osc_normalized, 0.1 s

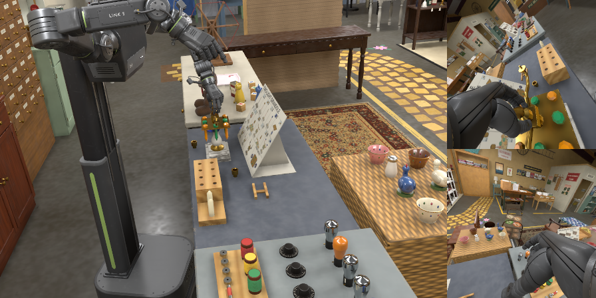R 502 -359 623, 21 44 -87, 90 -44 0, 53, tips 12 -5 104, 12 84 105, 5 37 62, -8 34 55, -18 33 50. L 368 210 221, -1 1 -100, -65 76 1, 19, tips 12 -24 104, 20 -55 105, 5 -56 105, -8 -34 49, -18 -33 45. Base. Camera 762 -1557 961, -18 87 -46, 98 17 -7

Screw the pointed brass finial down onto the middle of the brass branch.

[0.000, 0.000, 0.000, 0.000, 0.000, 0.000, -0.31, 0.000, 0.000, 0.000, 0.000, 0.000, 0.000, 0.000, 0.000, 0.000, 0.000, 0.000, 0.000, 0.000, 0.000, 0.000, 0.005, 0.003, 0.005, 0.007, -0.010, -0.187, 0.91, 0.003, -0.024, -0.013, -0.007, 0.013, 0.000, 0.000, 0.016, -0.006, 0.000, 0.000, 0.000, 0.000, 0.000, 0.000, 0.000, 0.000, 0.000]
